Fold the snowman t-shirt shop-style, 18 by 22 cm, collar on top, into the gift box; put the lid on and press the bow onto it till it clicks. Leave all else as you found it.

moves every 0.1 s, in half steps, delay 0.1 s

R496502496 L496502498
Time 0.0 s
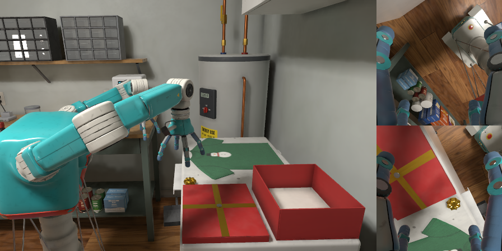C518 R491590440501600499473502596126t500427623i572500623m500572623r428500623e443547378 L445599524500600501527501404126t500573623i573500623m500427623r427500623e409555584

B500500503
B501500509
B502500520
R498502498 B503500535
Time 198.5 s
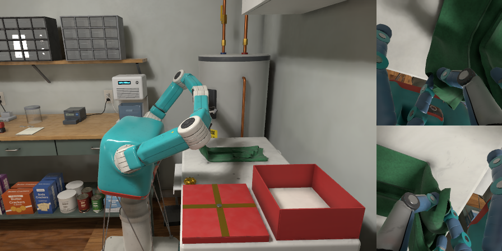C518 R515610529502600500409502542000t500493622i576500622m500507625r425500622e502576460 L516610563502600500591498459000t500505622i575500622m500493625r425500622e490550631

R540462502502500496500e489474511 L540460502500500496500
R540462502502500496500e491478513 L540462502500500496500
R542462501501500494500e494480517 L542462501499500494500
R546462501501500494500e490476517 L546462501499500494500
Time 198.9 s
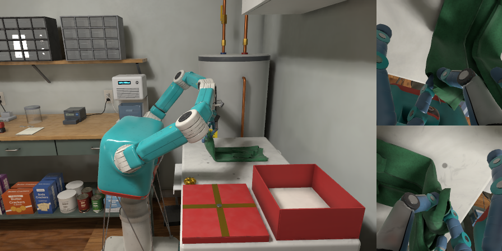C518 R524603530505600501409504542000t500493622i576500622m500507625r425500622e500571464 L525603564505600500591496459000t500505622i575500622m500493625r425500622e491550629

R546466499501500494500e492478519 L548466501499500494500
R548472499501500494500e498490520 L548472501499500494500
R550482501502500496500 L550482501497500494500
R550490501502500496500 L550492501497500494500
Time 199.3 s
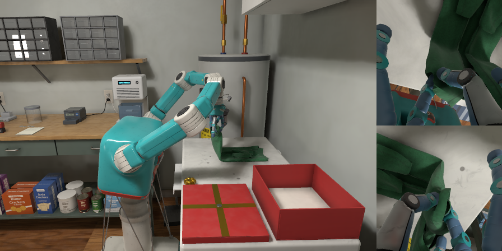C518 R535597530508600502409507541000t500493622i576500622m500507625r425500622e500568468 L537597564509600498591492459000t500505622i575500622m500493625r425500622e494552626

R554496500501500494500 L552496500
R554500500501500492500 L554498498499500494500
R554504500501500494500 L556504500499500494500
R554506500501500494500 L554506500497500494500
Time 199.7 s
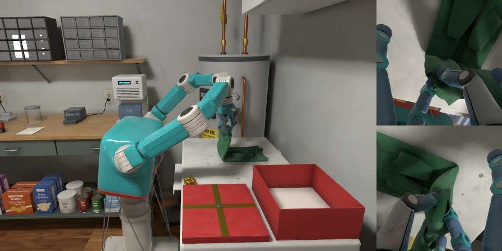C518 R547598530512599503409510541000t500493622i576500622m500507625r425500622e502570473 L549597564512599498590488459000t500505622i575500622m500493625r425500622e498556621

R550510501503500494500 L550510501497500494500
R546516499503500494500e510508515 L546514501497500492500
R544524499501500494500 L544524499
R542532499501502494500 L542532499497500494500
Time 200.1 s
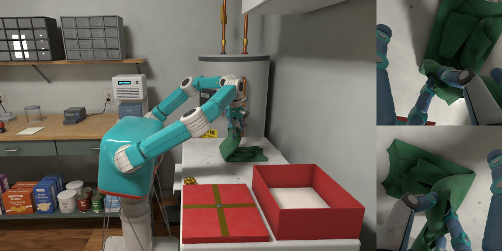C518 R558601530516599504410513541000t500493622i576500622m500507625r425500622e504573477 L560601564516599496590484459000t500505622i575500622m500493625r425500622e502560618

R542540499502502496500 L542538499499500494500
R538540500501500494500 L540540502499500494500
R536540500501500494500 L536540500499500494500
R534538500499500494500 L534538500499500494500e513520491
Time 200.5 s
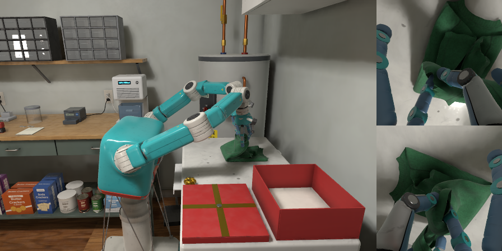C518 R568611530520598505411516542000t500493622i576500622m500507625r425500622e507579478 L569611564520598495589480459000t500505622i575500622m500493625r425500622e506566617

R530538501500500496500 L530536499500500496500e509518491
R524532501500500496500 L524532501500500496500
R518526500 L518526500500500496500
R512518501500500496500 L512520501
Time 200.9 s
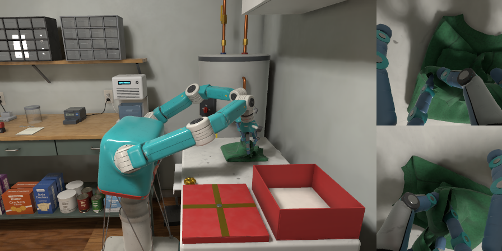C518 R574619530522597505411518542000t500493622i576500622m500507625r425500622e509583480 L575619564522597495588478459000t500505622i575500622m500493625r425500622e509570615

R506508499 L506508499
hold
hold
hold
hold
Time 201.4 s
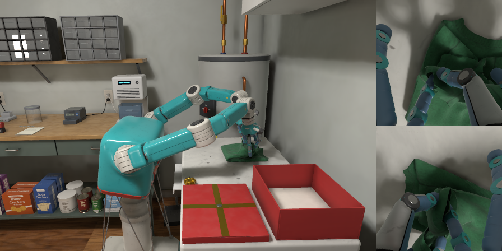C518 R575620530523597505411519542000t500493622i576500622m500507625r425500622e510584480 L576620564522597495588478459000t500505622i575500622m500493625r425500622e509571615

R502502500 L504502500500500498500
R508506501502500498500 L510506499
R516512500 L516512500500500496500
R520516500500500496500 L520514500
R520516500499500494500 L520516500499500494500
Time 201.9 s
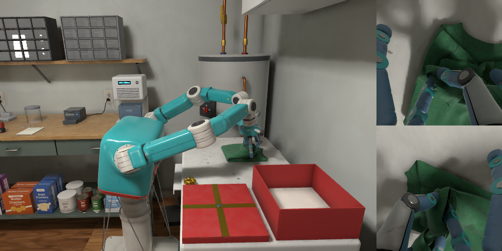C518 R577623530524597506411519542000t500493623i576500622m500507625r425500622e511586481 L579622564524597495588476459000t500505622i575500622m500493625r425500622e511573614

R522516500499500494500 L520516498
R520514500499502494500 L520514500501498494500
R518512502 L518512500
R514508500500500496500 L514508500500500496500
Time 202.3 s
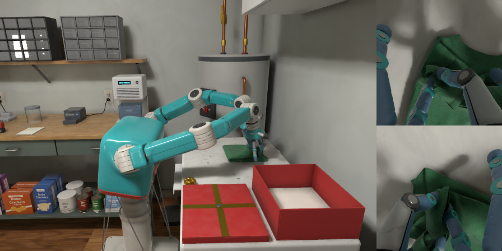C518 R582627530528596505412523542000t500493623i576500622m500507625r425500622e511589484 L584626564528596496587473459000t500505622i575500622m500493625r425500622e512576612

R508504499 L510504501
R504500500 L504500502500500498500
hold
L498496500
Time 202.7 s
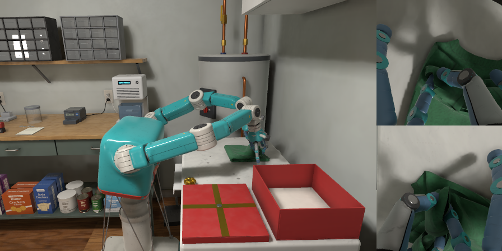C518 R584628530529596505412524542000t500493623i576500622m500507625r425500622e512590485 L585628564529596495587472459000t500505622i575500622m500493625r425500622e513577611

hold
Rm500456441 Lt500466467m500545441
Rt500526478i505500498m500463459r495500497 Lt500475478i506500497m500538459r495500497
Rt500505494i514500492m500487486r488500494 Lt500496494i512500494m500514486r486500492
Rt500489500i516500491m500510497r484500491 Lt500513500i517500489m500490497r485500492
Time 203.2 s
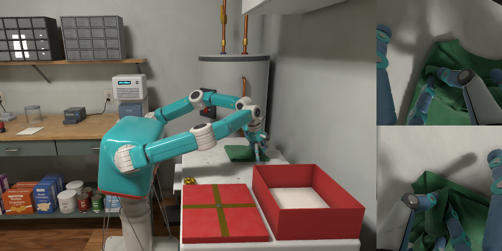C518 R584628530529596505413524542001t500493622i578500621m500507625r422500621e512590485 L585628564529596495587471459000t500505622i578500621m500493625r422500621e513577611

Rt500486502i514500491m500513499r485500490 Lt500516502i513500491m500486499r488500492
Rt500485503i510500493m500515501r490500492 Lt500517503i510500492m500484501r490500492
Rt500493501m500509501r495500496 Lt500507501m500491501
Rt500499500m500503501r497500497 Lt500501500m500497501
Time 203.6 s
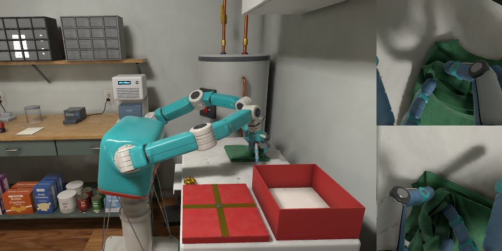C518 R584628530529596505413524542027t500479623i594500610m500520622r406500610e512590485 L586628564529596495587471459028t500522623i594500610m500480623r407500611e513577611

Lt500498500
Rt500505498m500494498r499500499 Li501500499
Rt500511495i495500504m500485493r501500501 Lm500501500
Rt500513494m500482491r504500503
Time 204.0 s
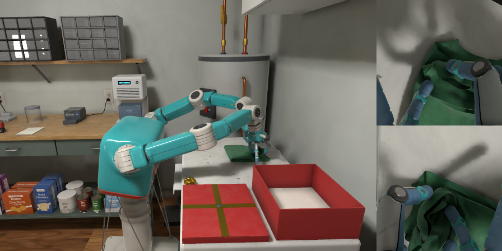C518 R584628530529596505413524542018t500484621i595500609m500515621r406500611e512590485 L586628564529596495587471459028t500521623i596500608m500479623r404500608e513577611

Rt500507497i495500504m500490495r506500505
R502494500t500501501i495500504m500499501r506500504 L502494502
R504490498t500497503i495500504m500505504r505500504 L506490501
R506484499i494500504m500506504 L506486501
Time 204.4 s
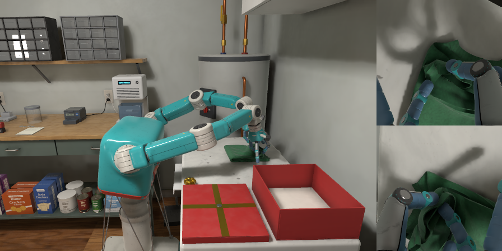C518 R585627530529596505413524542006t500489620i589500614m500508618r413500616e512590486 L586627564529595495587471459027t500521623i596500608m500480623r404500608e513578611

R504480500i494500504m500504503r502500501 L504480500
R502476502t500500501i497500502r498500498 L500476500
R498476500t500499501i501500500m500502501r496500497 L498476500
R496478500500500502500i504500498r498500498 L496476500500500502500
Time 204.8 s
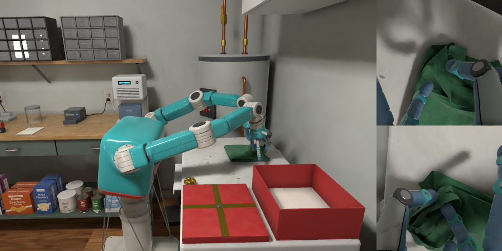C518 R586623530529596505412524542012t500487622i585500617m500512621r412500615e511588489 L587623564529596495587471459027t500521623i596500608m500480623r404500608e512578609

R496476498i504500497m500501501r498500499 L496476498
R494476501t500493501i509500492m500507502r492500494 L494478499
R492478501 L492480501
R492484501i509500492 L492482501500500502500
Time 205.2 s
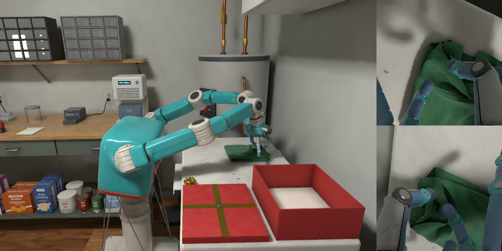C518 R585619530528596505412523542022t500482623i590500614m500517623r406500611e510586491 L586619564528596495587472459027t500521623i596500608m500480623r404500608e512577607

R494488499500500502500 L494486501
hold
R498494502i503500497
Ri503500497
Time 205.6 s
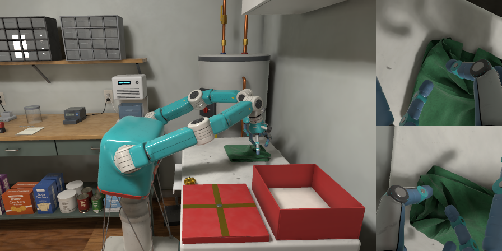C518 R585618530527596505412523542026t500480623i593500611m500520623r405500610e510586491 L586618564527596495587473459027t500521623i596500608m500480623r404500608e511576607

R498496500
hold
R496496500 L496496500
R484492502500500502500 L482492500500500502500
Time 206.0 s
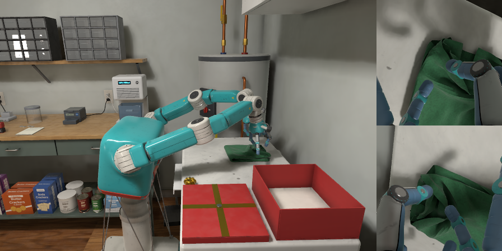C518 R584618530527596505412523542026t500480623i592500612m500520623r405500610e510586491 L586618564527596495587473459027t500521623i596500608m500480623r404500608e511576607

R466486502499500506500 L464486500501500508500
R448484502497500512500 L444484500501500512500
R436486501498500516500 L432486499502500514500
R430494502498500516500e496486460 L426494500504500516500
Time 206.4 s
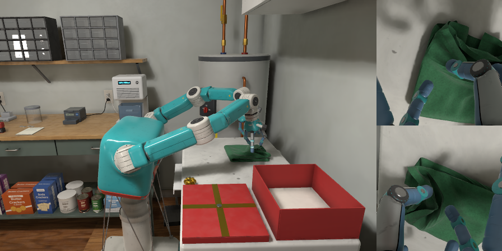C518 R574615530519598504411516542026t500480623i592500612m500520623r405500610e509583485 L575615564520598496589480459027t500521623i596500608m500480623r404500608e509570613

R428502500496500517500e494488460 L425504498504500518500
R428512500496500517500 L427512498504500518500
R430520502496500517500 L430518500504500518500
R438524501498500516500 L438524501504500516500
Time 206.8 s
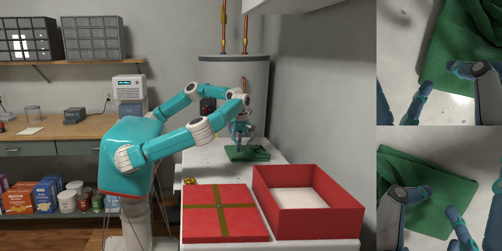C518 R559618530508600501409507542026t500480623i592500612m500520623r405500610e509582476 L559618564507600499591493459027t500520623i596500608m500480623r404500608e507566619

R448526500499500512500 L448526500501500512500e494492517
R462524498499500510500 L462524500501500508500
R474518499 L474518499501500506500
R486510502 L486510502
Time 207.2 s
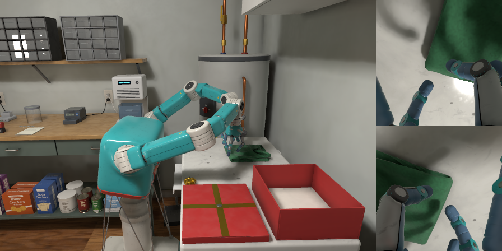C518 R550624530501600500409501542026t500480623i592500612m500520623r405500610e509585472 L550624564501600500591499459027t500520623i596500608m500480623r404500608e506565621

R494502501500500502500 L494502501
hold
hold
R498502502 L498502500
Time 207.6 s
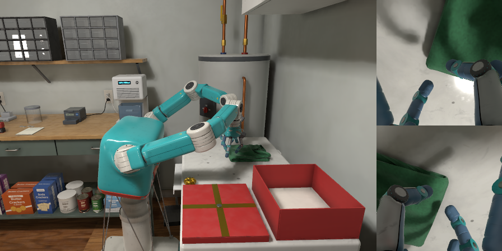C518 R549624530500600500409500542026t500480623i592500612m500520623r405500610e509585471 L550624564500600500591500459027t500520623i596500608m500480623r404500608e506565622

R498508502 L496508500
R496514500 L496514500
R496518500 L496518498
R496520502e499504494 L494520499
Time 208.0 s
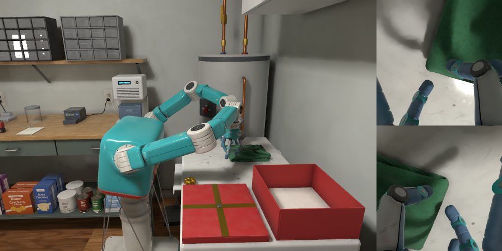C518 R549628530500600500409500542026t500480623i592500612m500520623r405500610e510587471 L549628564500600500591500459027t500520623i596500608m500480623r404500608e507566622

R496520502 L494520501
R496518502 L496520502
R496520502 L496520500
R496518502 L496520500
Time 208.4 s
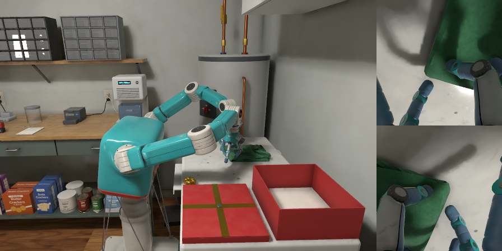C518 R549633531500600500409500542026t500480623i592500612m500520623r405500610e510588470 L549633564500600500591500459027t500520623i596500608m500480623r404500608e508568623

R496516500 L494516501
R496512500 L496510500
R496510500 L498508500
L498508500
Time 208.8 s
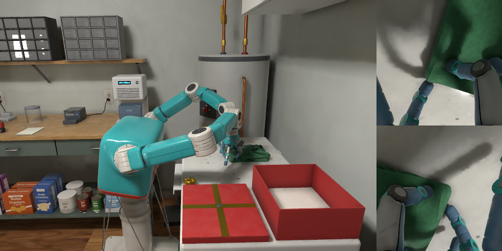C518 R548635531501600500409500542026t500481622i592500612m500520623r405500610e510589470 L548635564501600500591499459027t500520623i596500608m500480623r404500608e508568623

R498508500t500499501
hold
Rt500498502 Lt500500501
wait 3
Rt500497502 Lt500501501
R498506500t500504501m500494500 L496504500t500496501m500505500
R498504500 L496502500t500496500
R496502500t500505500m500494500 L496500500t500495500m500506500
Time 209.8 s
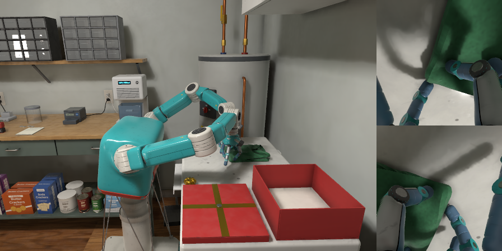C518 R548635531501600500409501542021t500483623i592500612m500518624r405500610e510589470 L548635563501600500591499459023t500518623i596500608m500482623r404500608e508568623

Rt500499500m500493499 L498502502t500501500m500506500
Rt500499500m500493499 Lm500506500
Rm500493499 Lm500506499
Rm500494499 Lm500507499
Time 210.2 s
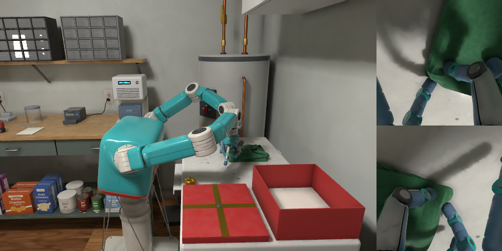C518 R548635531501600500409500542014t500485623i592500612m500512624r405500610e510589470 L548635564501600500591499459016t500517623i596500608m500487624r404500608e508568623

Rm500493499 Lm500506499
Rm500493499 Lm500506499
Rm500493500 Lm500506499
Rm500492501 Lm500507501
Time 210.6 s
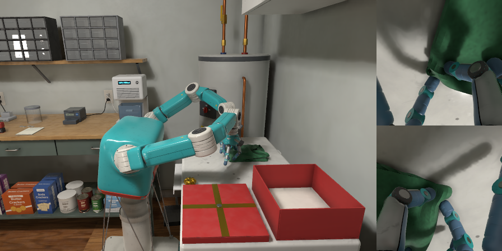C518 R548635531500600500409500542010t500484623i592500612m500508624r405500610e510589470 L548635564501600500591499459012t500517623i596500608m500492624r404500608e508568623

Rm500491500 Lm500507501
Rt500514493i503500498m500475482r500500499 Lm500509500
Rt500527481i501500500m500461457r502500502 Lt500485492i499500501m500524481r502500502
Rt500534470i497500502m500458436r505500504 Lt500472481i498500502m500538457r504500503
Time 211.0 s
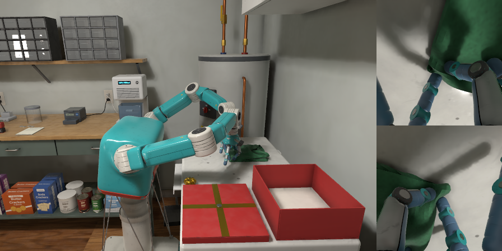C518 R548635531500600500409500542001t500486622i593500611m500501625r406500610e510589470 L548635564500600500591499459007t500518623i596500608m500498626r404500608e508568623

Rt500532472i494500504m500457440r506500504 Lt500466471i496500504m500540439r505500504
R500500500i495500504r506500504 Lt500468473i495500504m500540442r505500504
Ri497500502r506500504 Li495500504r505500504
Rr506500504 Li495500504r505500504
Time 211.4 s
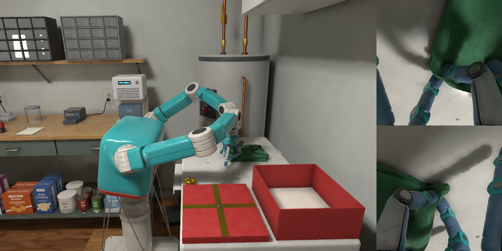C518 R548635531500600500409500542000t500488621i586500617m500502624r412500615e510589470 L548635564500600500591500459000t500513620i592500612m500499623r409500613e508568623

Li495500504r506500504
Ri498500501r506500503 Li494500504r506500504
Ri497500502r506500503 Li494500504r506500503
Ri497500502r506500503 Li494500503r506500503
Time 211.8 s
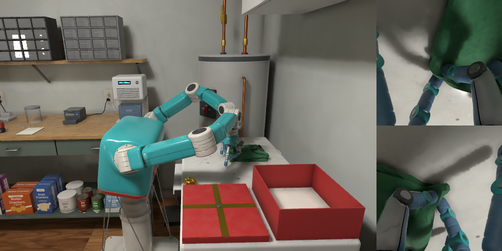C518 R548635531500600500409500542000t500488621i584500618m500502624r417500618e510589470 L548635564500600500591500459000t500513620i586500616m500499623r416500617e508568623

Ri497500502r506500503 Li494500503r506500503
Ri499500501 Li494500503
Rr504500502 Li494500503r504500502
Ri501500499 Lr503500502
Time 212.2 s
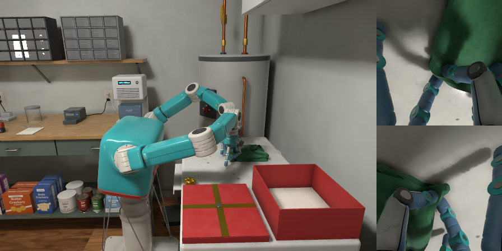C518 R548635531500600500409500542000t500488621i582500619m500502624r422500621e510589470 L548635564500600500591500459000t500513620i579500620m500499623r422500620e508568623

Ri502500498
L498498500
R500492498 L500490500
R500480498 L500478502r501500500
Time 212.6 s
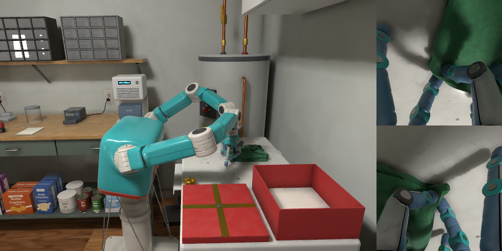C518 R548635531500600500409500542000t500488621i580500620m500502624r423500621e510589470 L548635564500600500591500459000t500513620i576500622m500499623r424500622e508568623

R500466498 L500464502
R500456500500500498500 L500452502500500498500
R500450500500500496500 L500448500
R502450500500500496500 L500450500500500498500
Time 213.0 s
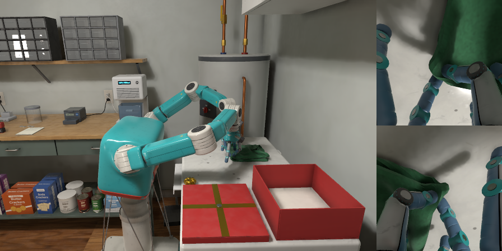C518 R549628531501600500409500542000t500488621i580500620m500502624r424500622e509586471 L548627564501600500591499459000t500513620i575500622m500499623r425500622e506566623

R502454498 L502454500500500496500
R502458500500500498500e491476509 L502460502
R500466500500500496500 L502466502502500498500
R502474500 L500474500
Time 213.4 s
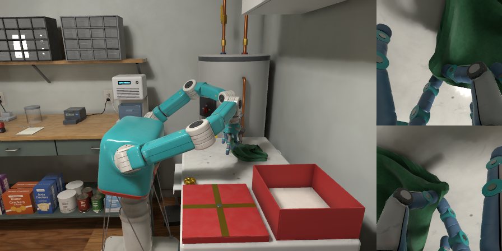C518 R549619531503600500409502542000t500488621i580500620m500502624r424500622e508581473 L549619564503600500591498459000t500513620i575500622m500499623r425500622e504563622

R500484500 L498486498500500498500
hold
hold
R498498498
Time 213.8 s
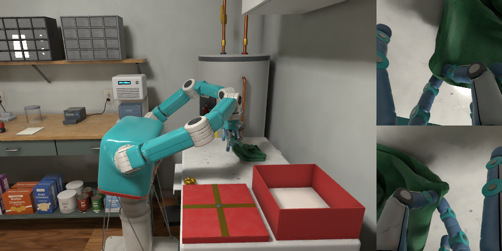C518 R550616531503600500409503542000t500488621i580500620m500502624r424500622e507580473 L549616564504600500591497459000t500513620i575500622m500499623r425500622e504563622

hold
hold
hold
R500486500502498498500 L500484500500500498500e492490497
R502472500501496494500 L502472502499498494500
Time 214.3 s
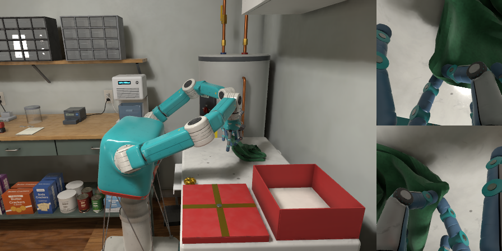C518 R550616531504600500409503541000t500488621i580500620m500502624r424500622e507580473 L549616564504600500591497459000t500513620i575500622m500499623r425500622e503562622

R502458500501496492500 L502458500499496492500
R502452500501496490500 L502452502497496490500
R502448500501496490500 L502448500497496490500
R502446500501496490500 L502446502499494490500
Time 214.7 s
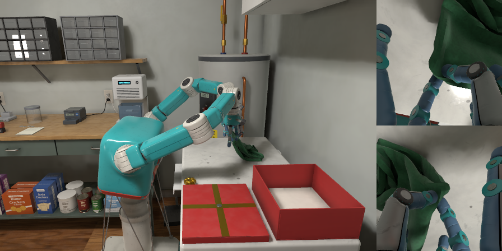C518 R551608531510600501408509539000t500488621i580500620m500502624r424500622e505576474 L551608564510600499592491461000t500513620i575500622m500499623r425500622e500558622

R502446500501494490500 L502446500499494488500
R502448500501494488500 L502448500497494488500
R502448500501492488500 L502446502497494488500
R502446500501492488500e485472508 L502446502497494488500
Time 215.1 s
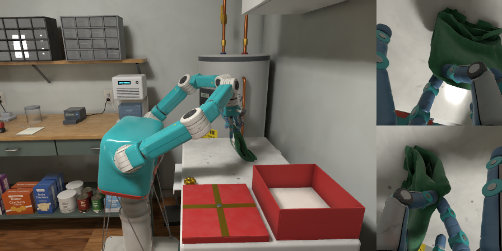C518 R552597531518598503408516535000t500488621i580500620m500502624r424500622e503571475 L552597564518598498592483465000t500513620i575500622m500499623r425500622e497555621

R502446500499494488500 L500448500497492488500
R500446500499494488500 L498448500497492488500
R496448500501494488500 L496446500497494488500
R492448499501494488500 L494446501497496490500
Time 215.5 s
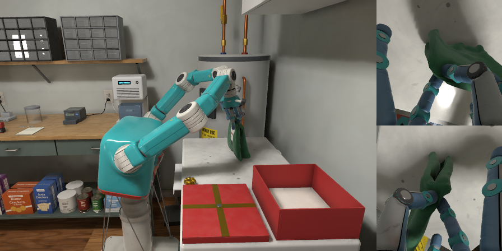C518 R553586531526597504408524530000t500488621i580500620m500502624r424500622e500566477 L552585564526596497592474471000t500513621i575500622m500500623r425500622e493551620

R490448499501494488500 L490448501497494490500
R488446499501494490500 L486448500497494490500
R484450500499496492500 L482450500497496490500
R478454500499498492500 L480454500499498492500
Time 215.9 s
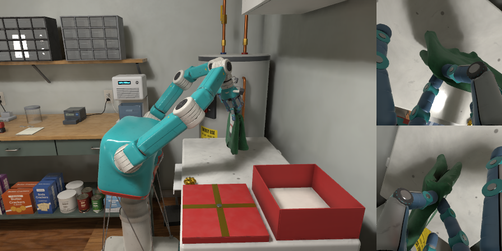C518 R551575531533594506409531526000t500489620i580500620m500502624r424500622e496561478 L551575564533594495591467475000t500513621i575500622m500500623r425500622e489548620

R474458501 L476458501499498494500m500540443
R474462499502500496500e482478498 L474464499500500496500e476482499
R476472501500500496500e481480496 L474472501
R480480500e485484496 L480480502500500498500
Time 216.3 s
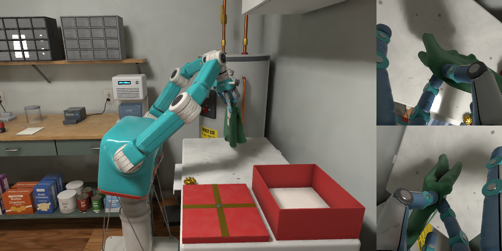C518 R546567531537593506410534526000t500489620i580500620m500502624r424500622e493557478 L546567564537593495590463476000t500513621i575500622m500500623r425500622e485545619

R490490499e492492497 L490488501
hold
L498498498
hold
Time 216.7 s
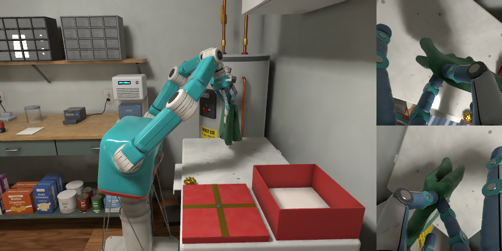C518 R545565531537593505410535526000t500489620i580500620m500502624r424500622e492556478 L544565564537593495590463476000t500513621i575500622m500500623r425500622e484544620

hold
hold
hold
hold
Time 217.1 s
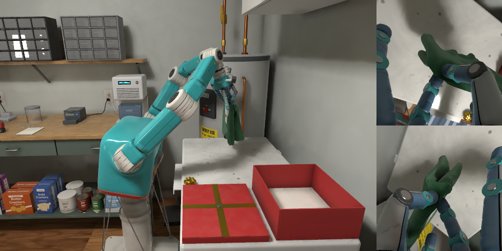C518 R545565531537593505410535526000t500489620i580500620m500502624r424500622e492556478 L544565564537593495590463476000t500513621i575500622m500500623r425500622e484544619

hold
hold
hold
hold
